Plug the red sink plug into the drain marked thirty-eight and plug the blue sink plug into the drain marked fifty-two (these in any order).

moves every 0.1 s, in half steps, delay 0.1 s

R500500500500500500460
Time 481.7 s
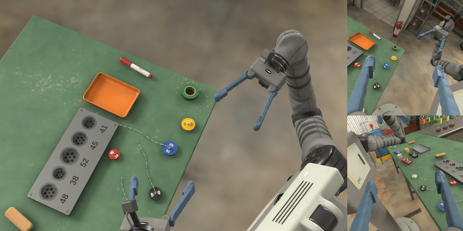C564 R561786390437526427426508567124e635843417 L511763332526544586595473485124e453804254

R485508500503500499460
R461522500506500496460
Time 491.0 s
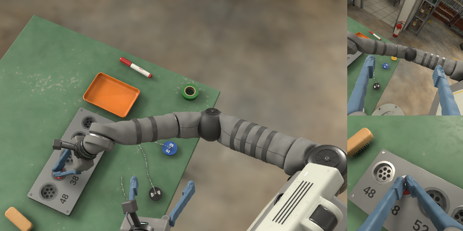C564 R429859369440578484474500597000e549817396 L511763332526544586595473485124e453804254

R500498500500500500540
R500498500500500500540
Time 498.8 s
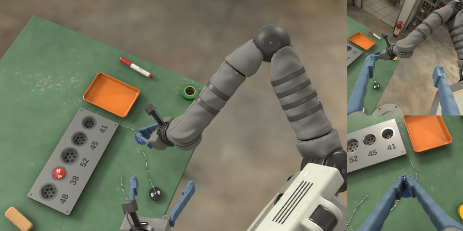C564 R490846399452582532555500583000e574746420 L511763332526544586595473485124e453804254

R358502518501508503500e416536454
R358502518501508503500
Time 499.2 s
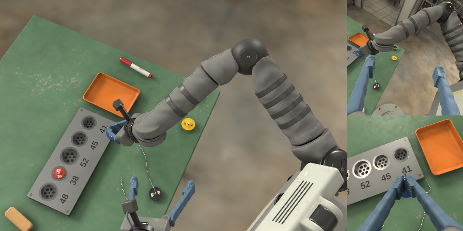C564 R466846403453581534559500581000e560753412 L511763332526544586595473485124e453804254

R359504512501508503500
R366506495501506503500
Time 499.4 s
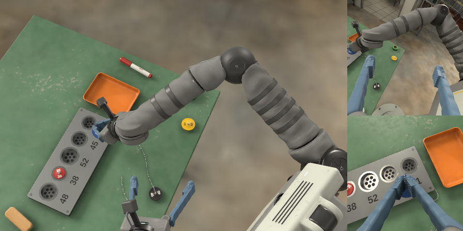C564 R452846404454582536561500579000e553758406 L511763332526544586595473485124e453804254

R385510462501506503500
R414518431501506503500
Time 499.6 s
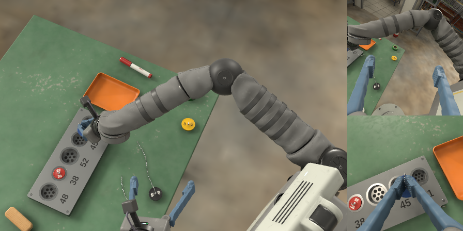C564 R443847404455582536562500578000e546764399 L511763332526544586595473485124e453804254

R455526410
R485530410
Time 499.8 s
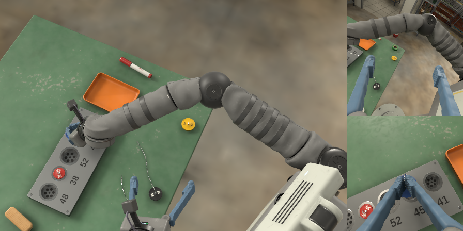C564 R436848398455582537564500577000e541767392 L511763332526544586595473485124e453804254

R502534431
R504530456
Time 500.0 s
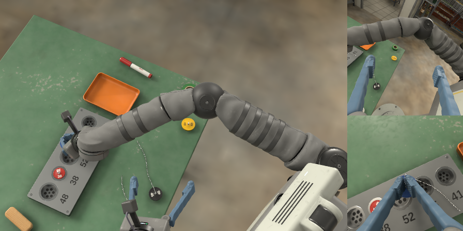C564 R436851390455581538564500577000e539768389 L511763332526544586595473485124e453804254

R503522479
R501510492
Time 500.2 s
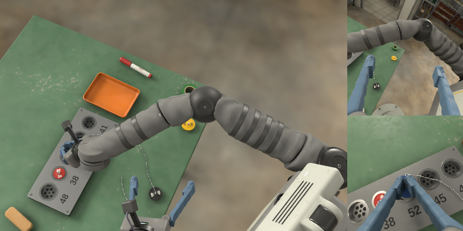C564 R436853387455581538564500577000e538769387 L511763332526544586595473485124e453804254

hold
hold
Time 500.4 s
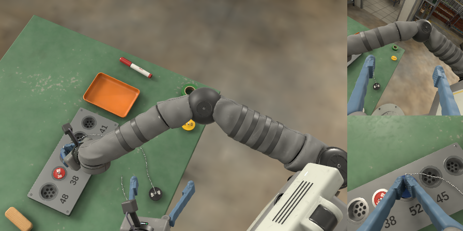C564 R436854386455581538564500577000e538769387 L511763332526544586595473485124e453804254

hold
R501502498
R502504496
R502508495
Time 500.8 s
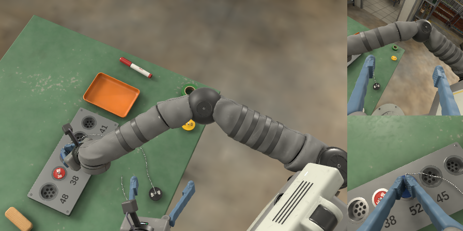C564 R436854386455581538564500577000e538769387 L511763332526544586595473485124e453804254

R502510496e499514502
R501512498e500518504
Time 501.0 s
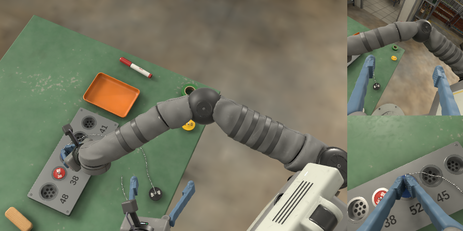C564 R436855385455581538564500577000e538770387 L511763332526544586595473485124e453804254

R500514500
R500514500
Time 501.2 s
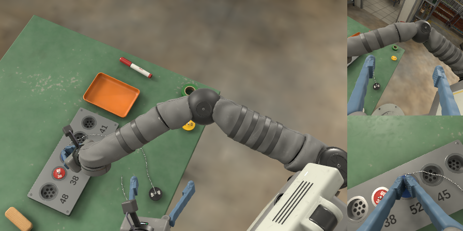C564 R436856385455581538564500577000e538772388 L511763332526544586595473485124e453804254

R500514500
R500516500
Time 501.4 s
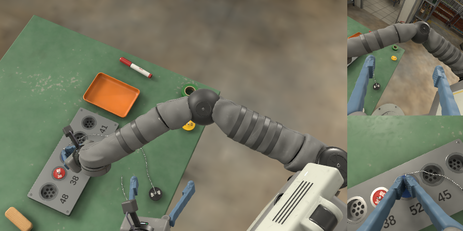C564 R436857385455581538564500577000e538772388 L511763332526544586595473485124e453804254

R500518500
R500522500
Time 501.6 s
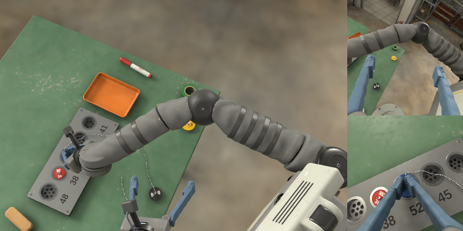C564 R436857385455581538564500577000e538773388 L511763332526544586595473485124e453804254

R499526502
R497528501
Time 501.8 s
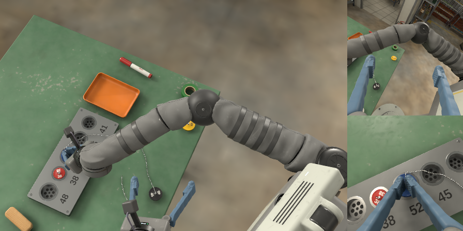C564 R437858385455581538564500577000e538773388 L511763332526544586595473485124e453804254

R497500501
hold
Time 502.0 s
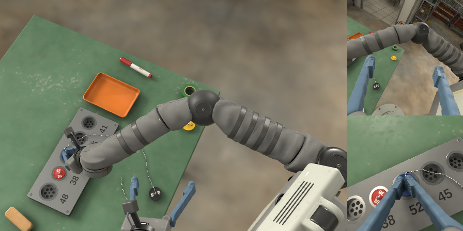C564 R437858385455581538564500577001e538773388 L511763332526544586595473485124e453804254

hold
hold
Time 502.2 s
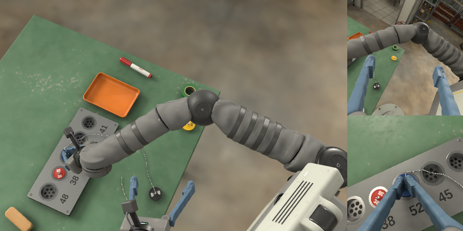C564 R436858385455581538564500577000e538773388 L511763332526544586595473485124e453804254

hold
hold
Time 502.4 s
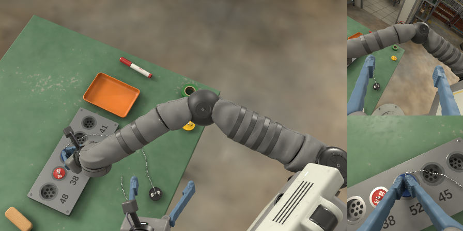C564 R436858385455581538564500577000e538773388 L511763332526544586595473485124e453804254

R499500502500500500510
hold
hold
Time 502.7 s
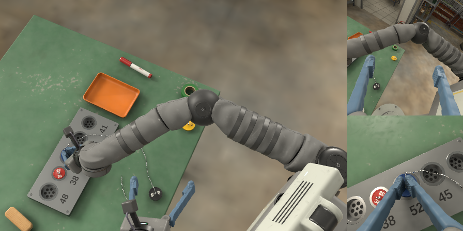C564 R436858385455581538564500577003e538773388 L511763332526544586595473485124e453804254

hold
R500500500
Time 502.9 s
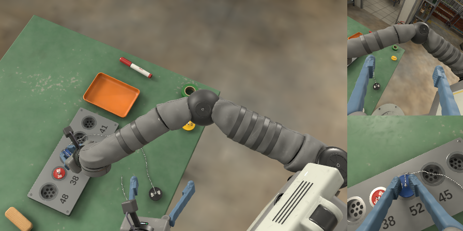C564 R436858385455581538564500577016e538773388 L511763332526544586595473485124e453804254

hold
R499498502
R496492505
R496488505
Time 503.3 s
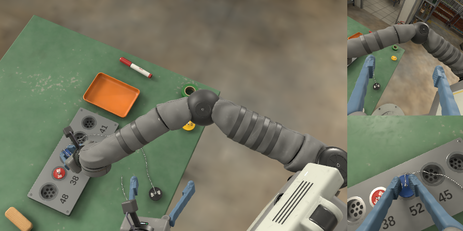C564 R436857386455581538564500577016e538773388 L511763332526544586595473485124e453804254

hold
R497496501
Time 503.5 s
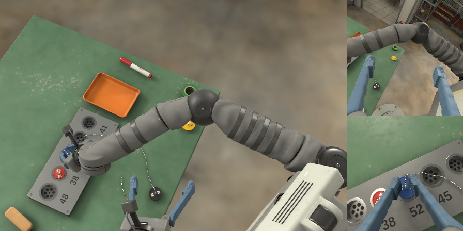C564 R436856386455581538564500577016e538772388 L511763332526544586595473485124e453804254

hold
hold
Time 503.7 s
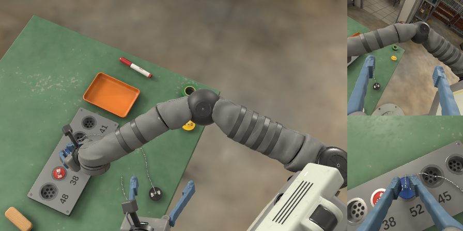C564 R436856386455581538564500577016e538772388 L511763332526544586595473485124e453804254

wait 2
R500504500
R500506500
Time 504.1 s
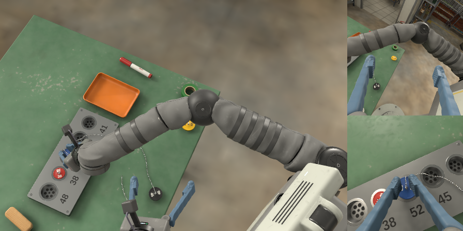C564 R435856386455581538564500577016e538773388 L511763332526544586595473485124e453804254

R500510500
R500512500
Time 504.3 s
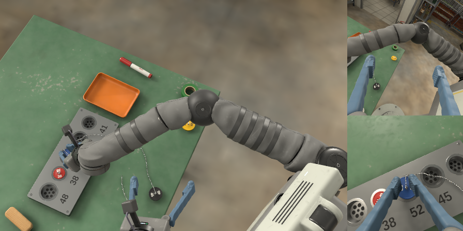C564 R435857386455581538564500577016e538773388 L511763332526544586595473485124e453804254

R500514500
R500514500
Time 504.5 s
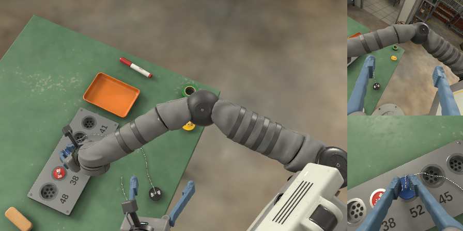C564 R436858386455581538564500577016e538774388 L511763332526544586595473485124e453804254

R500514500
R500520500
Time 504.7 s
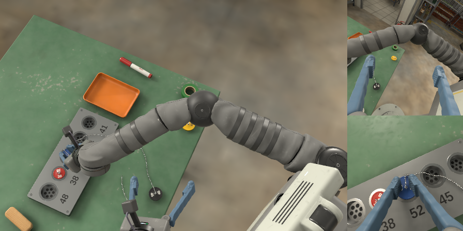C564 R436858386455581538564500577016e538774388 L511763332526544586595473485124e453804254

R500524500
R500528500
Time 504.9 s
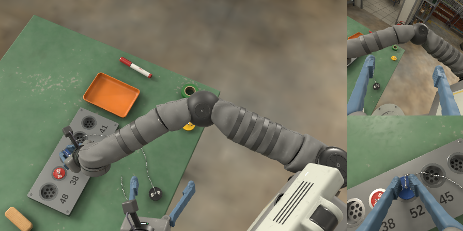C564 R436859386455581538564500577016e538774388 L511763332526544586595473485124e453804254

R500532500
R500536500
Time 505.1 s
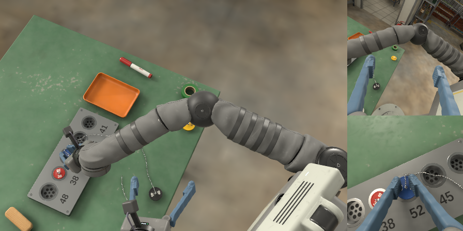C564 R436859386454581538564500577016e537774388 L512763332526544586595473485124e453804254

R499502502
hold
hold
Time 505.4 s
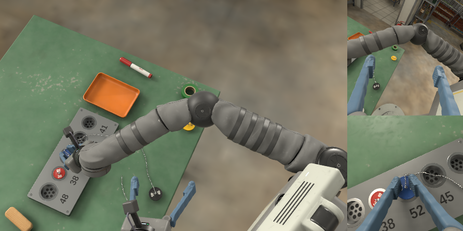C564 R436859386455581538564500577016e538774388 L511763332526544586595473485124e453804254

hold
hold
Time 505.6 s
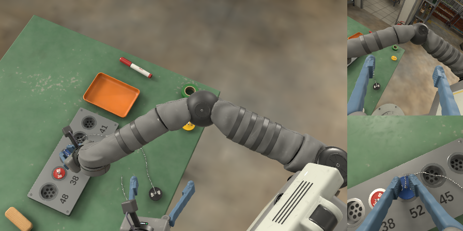C564 R436859386455581537564500577016e538774388 L511763332526544586595473485124e453804254

R500502500
R500500500
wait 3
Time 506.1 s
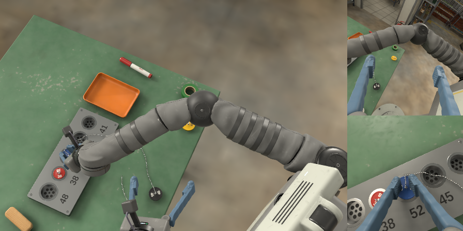C564 R436859386455581538564500577016e538774388 L511763332526544586595473485124e453804254

R500500500500500500540
hold
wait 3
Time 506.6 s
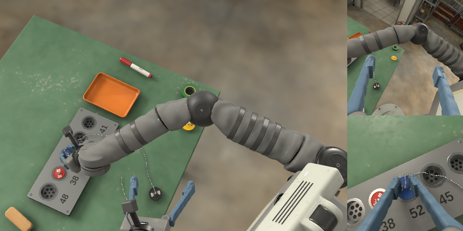C564 R436858386455581538564500577028e538774388 L511763332526544586595473485124e453804254

hold
R497502501
